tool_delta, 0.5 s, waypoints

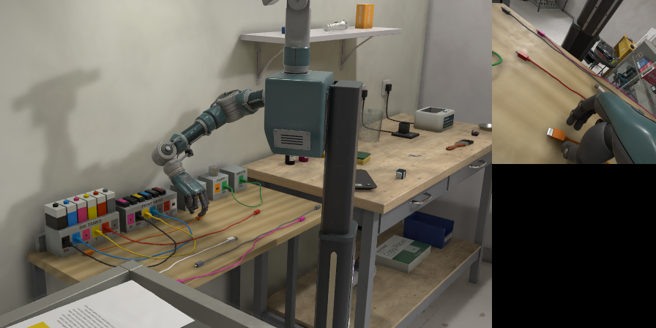R -152 713 1796, 9 99 5, 81 -4 -59, 26, tips 15 27 124, 24 67 125, 6 67 125, -10 40 66, -21 39 60. Base. Camera 746, 1 29 96, 100 -2 0

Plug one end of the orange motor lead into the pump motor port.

R501500496500500498497t500503500i500498499m500498500r500500499l501500499 B500500500
